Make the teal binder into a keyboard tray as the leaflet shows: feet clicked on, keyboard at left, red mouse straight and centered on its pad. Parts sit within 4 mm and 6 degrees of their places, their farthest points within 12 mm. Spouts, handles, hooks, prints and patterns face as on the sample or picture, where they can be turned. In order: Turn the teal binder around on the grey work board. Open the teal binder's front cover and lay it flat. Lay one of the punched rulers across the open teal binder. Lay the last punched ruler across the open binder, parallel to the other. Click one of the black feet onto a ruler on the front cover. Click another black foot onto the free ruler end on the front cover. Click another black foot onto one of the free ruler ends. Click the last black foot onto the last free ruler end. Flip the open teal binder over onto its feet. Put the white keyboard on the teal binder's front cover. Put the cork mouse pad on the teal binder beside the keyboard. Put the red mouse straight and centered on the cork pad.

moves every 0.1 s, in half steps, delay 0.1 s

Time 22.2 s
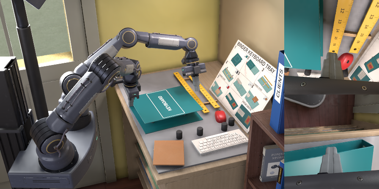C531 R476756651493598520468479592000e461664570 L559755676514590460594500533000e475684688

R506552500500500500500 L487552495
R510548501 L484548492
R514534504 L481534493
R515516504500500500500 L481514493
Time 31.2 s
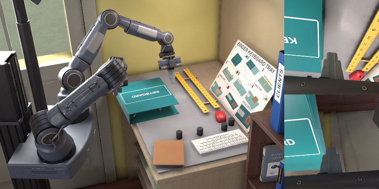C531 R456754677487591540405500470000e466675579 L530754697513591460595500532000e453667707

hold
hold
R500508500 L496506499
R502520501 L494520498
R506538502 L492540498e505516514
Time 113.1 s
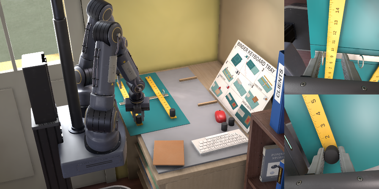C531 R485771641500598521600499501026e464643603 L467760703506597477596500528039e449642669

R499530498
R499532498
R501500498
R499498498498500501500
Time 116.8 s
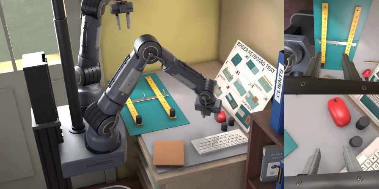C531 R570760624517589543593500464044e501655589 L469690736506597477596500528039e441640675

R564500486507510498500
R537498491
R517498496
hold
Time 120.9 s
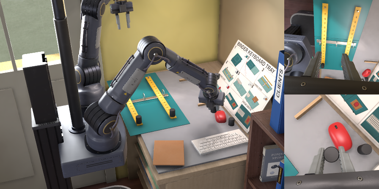C531 R573759644518587547594500465027e504660596 L469690736506597477596500528039e441639675

R436498589502492501500
R436498589500490500500
R435500591500490500500
R437498591500492500500
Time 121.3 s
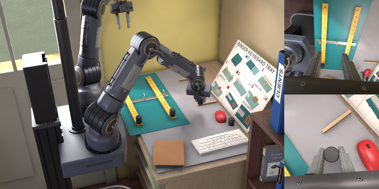C531 R559759663515586548596500471027e498658605 L469690736506597477596500528039e441639675

R438498589500492500500
R436498589501490498500
R438498587502490499500
R436498589502492501500
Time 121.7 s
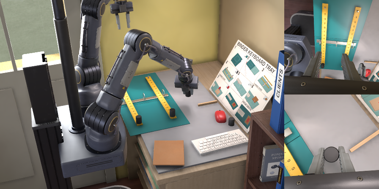C531 R548759680512587549597499476027e491659616 L469690736506597477596500528039e441639675

R438498587500492500500
R435498591500490500500
R436498589500490500500
R435496591502492501500
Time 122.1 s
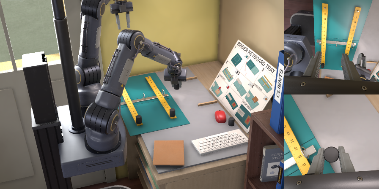C531 R535759700509587549598500483027e484662627 L469690736506597477596500528039e441639675

R436496589502492501500
R436498589502490501500
R438498587501490498500
R438498587501492498500
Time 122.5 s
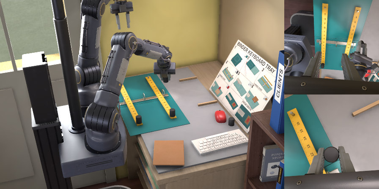C531 R521759720505586550599500489027e475669637 L469690736506597477596500528039e441639675

R438498587502492501500
R438498587502492501500
R436498589502490501500
R439500583500492500500
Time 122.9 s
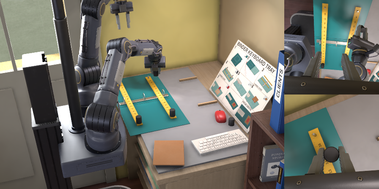C531 R508759739502586550600500496027e469680647 L469690736506597477596500528039e441639675

R452514566500494500500
R468528543502496499500
R484530521
R494522507502498501500
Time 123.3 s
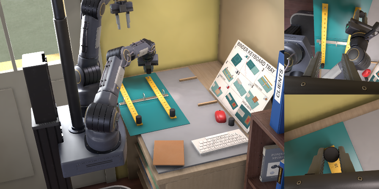C531 R497764755500586550600499501027e466694655 L469690736506597477596500528039e441640675

R501510498
hold
R499498498
hold
hold
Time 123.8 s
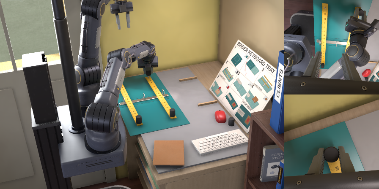C531 R497766755500586551600500501027e467697656 L469690736506597477596500528039e441640675

hold
hold
hold
R499496496
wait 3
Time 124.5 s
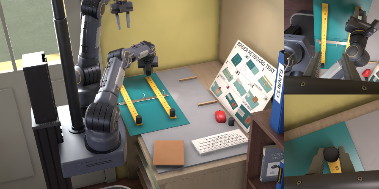C531 R497766755500586551600500501027e467696655 L469690736506597477596500528039e441639675

R497500497
R497504495
R495508495
R495510495
R497510495
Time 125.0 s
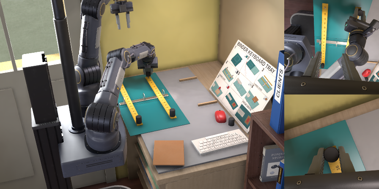C531 R497767755500586551600500501027e467696655 L469690736506597477596500528039e441640675

R499510498
R499510498
R499508498
R499508498
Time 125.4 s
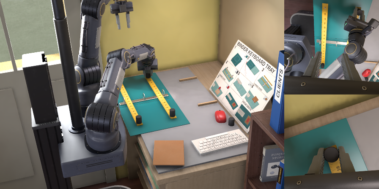C531 R497770755500586551600500501027e466697656 L469690736506597477596500528039e441640675

R499510498
R499514498
R499518496
R499524496
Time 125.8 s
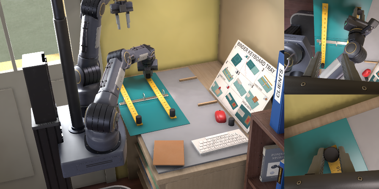C531 R497770755500586551600499501027e467697656 L469690736506597477596500528039e441639675

R499528496
R499534496
R499538496
R499544496
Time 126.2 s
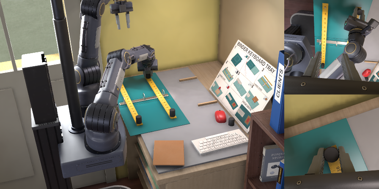C531 R497770755500585552600499501027e467697656 L469690736506597477596500528039e441639675

R499548496
R499552496
R500554494
hold
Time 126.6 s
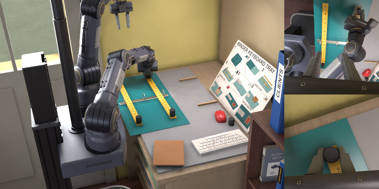C531 R497773755500585553600499501028e467698656 L469690736506597477596500528039e441639675

hold
hold
R500500500500500500500
hold
hold
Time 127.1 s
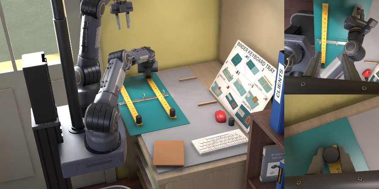C531 R497773755499585553600500501027e467698656 L469690736506597477596500528039e441640675

R499500496
hold
R499498498
hold
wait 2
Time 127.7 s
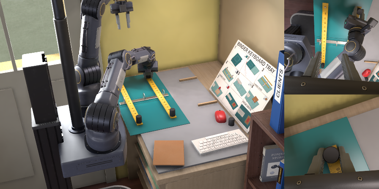C531 R497773756499585553600500502027e467698656 L469690736506597477596500528039e441640675

R499498498500500500517
hold
hold
hold
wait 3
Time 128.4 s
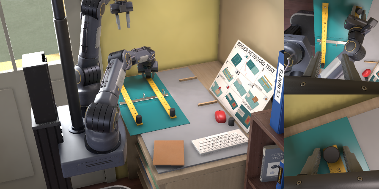C531 R497773756499585553600500502044e467699656 L469690736506597477596500528039e441640675

hold
R498504491494502498492
R499502489
R498468491
R500430492
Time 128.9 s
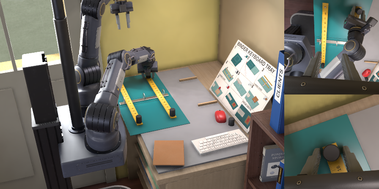C531 R497773755500586550600499501043e467699656 L469690736506597477596500528039e441640675

R515416473500504500500
R536430449499508502500
R554460429500514500500
R565486416500518500500
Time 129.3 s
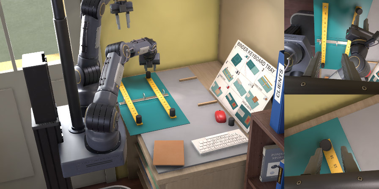C531 R502758748502586551600500497036e466686652 L469690736506597477596500528039e441639675

R569498409500518500500
R569502409500518500500
R569502410500518500500
R571500409498518499500
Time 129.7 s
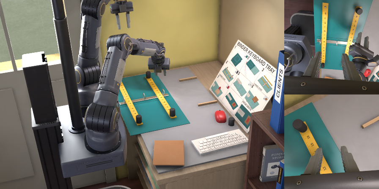C531 R517758729509586550599500483036e470673643 L469690736506597477596501528039e441640675

R571500409498518499500
R569500409500520500500
R569500409500520500500
R569500410500518500500
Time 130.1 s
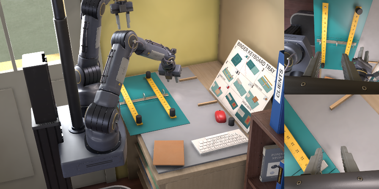C531 R530758712515586549596500471036e476666634 L469690736506597477596500528039e441639675

R570500407501518498500
R567500408500518500500
R570500407500520500500
R569500410500518500500
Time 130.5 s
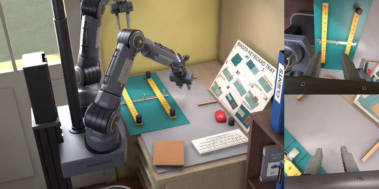C531 R547758690522586546590500457036e483661625 L469690736506597477596500528039e441639675

R571500409500518500500
R572500407500520500500
R570500407501520498500
R569500409501518498500
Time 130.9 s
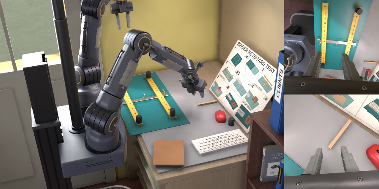C531 R562759671529586543583500444036e491659617 L469690736506597477596500528039e441639675

R569500409500518500500
R569500410500518500500
R567500408500518500500
R567500410500518500500
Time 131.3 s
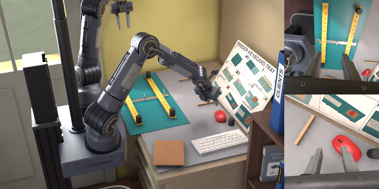C531 R575759654534586539576500435036e498660609 L469690736506597477596500528039e441639675

R564500413500518500500
R557500424500516500500
R539500446501510498500
R524500465501506498500
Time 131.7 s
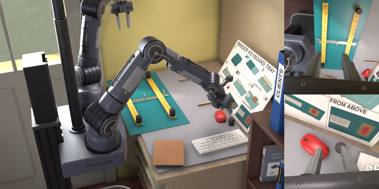C531 R590759634538586535566500425036e504662603 L469690736506597477596500528039e441639675

R510498484
R503498495500502500500
hold
hold
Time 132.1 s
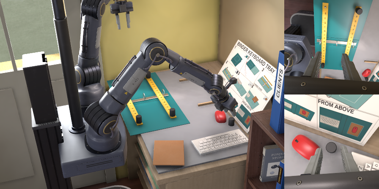C531 R592759631539585534565500424036e506663601 L469690736506597477596500528039e441639675

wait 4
R498500499
hold
hold
R498498499
hold
R500502500
R501512502
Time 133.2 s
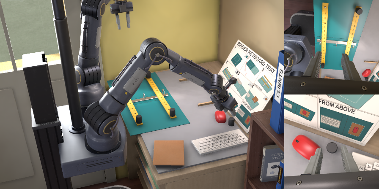C531 R592760632539585534565500424036e506663601 L469690736506597477596500528039e441639675

R505528505
R508542508
R508546508498500499500
R508544508
